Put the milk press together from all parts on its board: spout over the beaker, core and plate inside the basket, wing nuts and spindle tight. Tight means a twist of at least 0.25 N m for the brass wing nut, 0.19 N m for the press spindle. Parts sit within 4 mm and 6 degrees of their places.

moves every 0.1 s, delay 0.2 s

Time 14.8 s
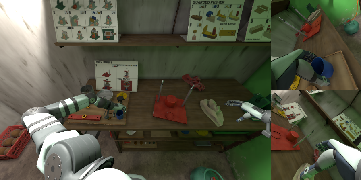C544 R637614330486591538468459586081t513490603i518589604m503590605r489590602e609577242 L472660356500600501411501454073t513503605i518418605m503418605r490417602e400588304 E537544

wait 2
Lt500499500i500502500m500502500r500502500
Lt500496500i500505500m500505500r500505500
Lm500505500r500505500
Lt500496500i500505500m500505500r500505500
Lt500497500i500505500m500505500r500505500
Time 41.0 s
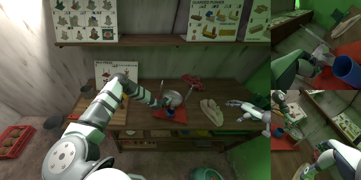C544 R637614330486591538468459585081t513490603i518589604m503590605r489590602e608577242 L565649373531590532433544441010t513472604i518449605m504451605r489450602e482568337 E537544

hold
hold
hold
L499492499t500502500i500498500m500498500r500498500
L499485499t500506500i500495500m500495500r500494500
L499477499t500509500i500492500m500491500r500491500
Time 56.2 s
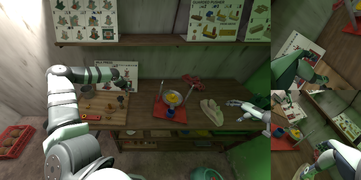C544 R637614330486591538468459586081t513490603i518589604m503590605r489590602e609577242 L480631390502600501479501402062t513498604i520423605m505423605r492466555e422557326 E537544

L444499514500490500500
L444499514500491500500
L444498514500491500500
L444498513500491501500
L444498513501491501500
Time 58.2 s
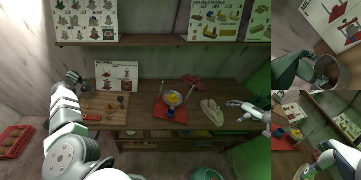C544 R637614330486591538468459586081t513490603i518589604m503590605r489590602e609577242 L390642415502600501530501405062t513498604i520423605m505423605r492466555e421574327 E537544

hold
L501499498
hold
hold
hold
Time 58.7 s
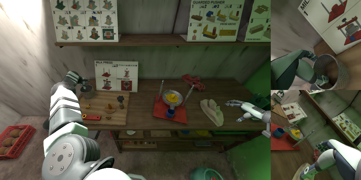C544 R637614330486591538468459586081t513490603i518589604m503590605r489590602e609577242 L390643415502600501530501405062t513498604i520423605m505423605r492466555e422574328 E537544

hold
L501498497
L501498496
hold
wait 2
L500503497
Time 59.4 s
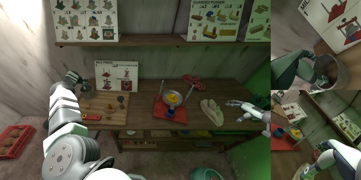C544 R637614330486591538468459586081t513490603i518589604m503590605r489590602e609577242 L390643415502600501530501405062t513498604i520423605m505423605r492466555e421573327 E537544

L499510496500500501500
L499518496
L500522496
L500518496
L500512497
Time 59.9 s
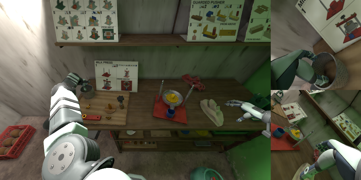C544 R637614330486591538468459586081t513490603i518589604m503590605r489590602e609577242 L389650414501600501530501405062t513498604i520423605m505423605r492466555e422578328 E537544

L501506498
L501502497
hold
L500499497t499501500
Lt499502500
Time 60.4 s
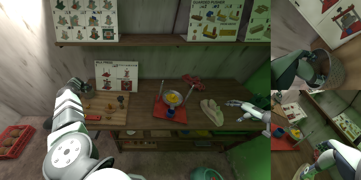C544 R637614330486591538468459586081t513490603i518589604m503590605r489590602e609577242 L389654414501600501530501405061t513497605i520423605m505423605r492466555e423581328 E537544

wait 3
Lt499506500i500496500m500496500
Lt499511499i500493500m500493500
Lt500515497i500493500m500490500
Lt500515496i500492499m500487500
Lt501516495m500486499
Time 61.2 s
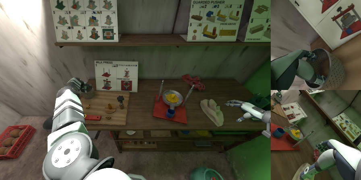C544 R637614330486591538468459586081t513490603i518589604m503590605r489590602e609577242 L389654414501600501530501405070t512502605i520418606m505421606r492466555e423581328 E537544

Lt501518494m500485498
Lt501519493m500485497
Lt502520492m500483496
Lt503521492m500482495
Lt503521491m500481494
Lt504522491i500498499m500480493
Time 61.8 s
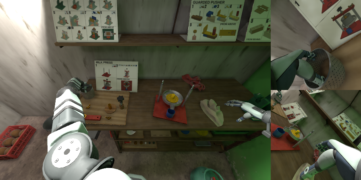C544 R637614330486591538468459586081t513490603i518589604m503590605r489590602e609577242 L389654414500600502530501405074t511502605i520412605m506418608r492466555e423581328 E537544

Lt500522491m499479493
Lt504524491m499478492
Lt506525491m499477492
Lt505525490i500498499m499476491
Lt503526489m499474491
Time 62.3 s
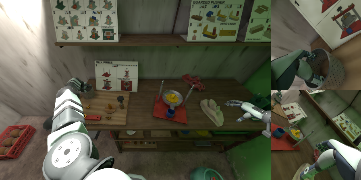C544 R637614330486591538468459586081t513490603i518589604m503590605r489590602e609577242 L389654414501600501530501405073t512501605i520414605m506418607r492466555e423581328 E537544

Lt502528488m499473490
Lt501529487m499473490
Lt502530486m499472489
Lt503532485m498472489
Lt503533484m498471488
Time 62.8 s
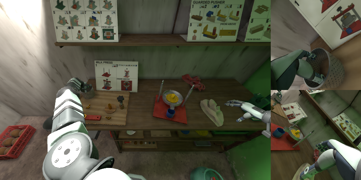C544 R637614330486591538468459586081t513490603i518589604m503590605r489590602e609577242 L389654414501600501530501405072t511501606i519415606m506416606r492466555e423581328 E537544

Lt503535483m498471488
Lt503536482m499471487
Lm499471487
Lt503537482m499470487
hold
Lt505537482
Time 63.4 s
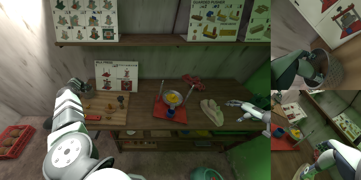C544 R637614330486591538468459586081t513490603i518589604m503590605r489590602e609577242 L389654414501600501530501405072t509500606i519415606m505414606r492466555e423581328 E537544

hold
Lt505538481
Lt505538481
Lt506539481
hold
Lt507539481
hold
Lt507539481
Lt507539481
Lt507539480
Lt508539480m498470486
hold
Lt508540480
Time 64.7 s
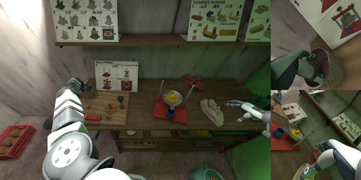C544 R637614330486591538468459586081t513490603i518589604m503590605r489590602e609577242 L389654414501600501530501405072t512499606i519414605m506414606r492466555e423581328 E537544

hold
hold
Lt507540480m498469486
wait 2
Lt507540480
hold
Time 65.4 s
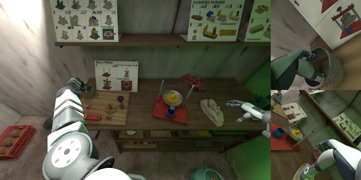C544 R637614330486591538468459586081t513490603i518589604m503590605r489590602e609577242 L389654414501600501530501405073t514499606i519414605m505414606r492466555e423581328 E537544

hold
Lm497469486
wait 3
L501491498t507540479
L500483498m497468486
L500469498501501501500
L500457497500503501500
L503448496500504500500
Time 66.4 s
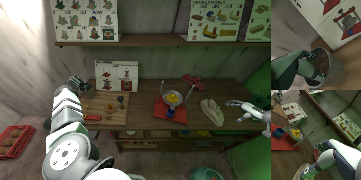C544 R637614330486591538468459586081t513490603i518589604m503590605r489590602e609577242 L389648414500600501529501404073t514499606i519413605m505414607r492466555e421576327 E537544

L508445494500505500500
L521454491500506500500m497469486
L532463488500507499500e481489483
L542472486500508499500t505540479m497470486e480507484
L550478484500509500500
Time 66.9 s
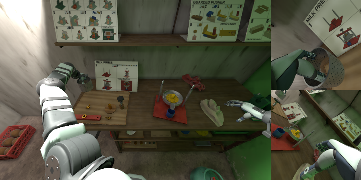C544 R637614330486591538468459586081t513490603i518589604m503590605r489590602e609577242 L396627412500600501520501402074t515500606i519413605m505414607r492466555e414565321 E537544

L554483483500509500500
L556486483500508500500
L556489482500508500500
L557491482500508499500m497470486
L556492482500508499500
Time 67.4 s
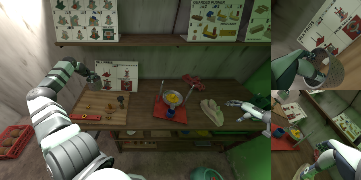C544 R637614330486591538468459586081t513490603i518589604m503590605r489590602e609577242 L424619404499600501504501400073t514500606i519413605m505414607r492466555e408572315 E537544

L555493482500508499500t504539479
L556494482500508499500e509485509
L556494483500508499500t503539479
L556494482500508500500t503539479m498470486
L556492483501508499500t502538479
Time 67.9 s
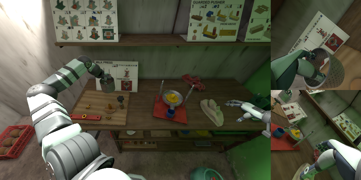C544 R637614330486591538468459586081t513490603i518589604m503590605r489590602e609577242 L452617396500600500490500400074t513501606i519413605m505415607r492466555e410566318 E537544

L556492483500508499500
L555493482500508500500t502537480
L556494481500508500500m499474488
L555495482500508500500t499499501m501513506
L555495483499508500500t498485509m502523511
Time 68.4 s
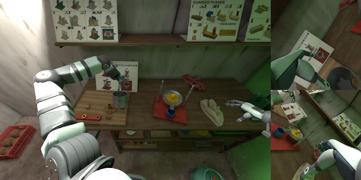C544 R637614330486591538468459586081t513490603i518589604m503590605r489590602e609577242 L484614388500600501475501403080t515530592i519413605m503386594r492466555e422554325 E537544

L555496483500508499500t498482510m502522510
L555495483500508499500t499484508
L554495483500508500500
L555494483500508500500
L555495483500508499500t500498501m500501500
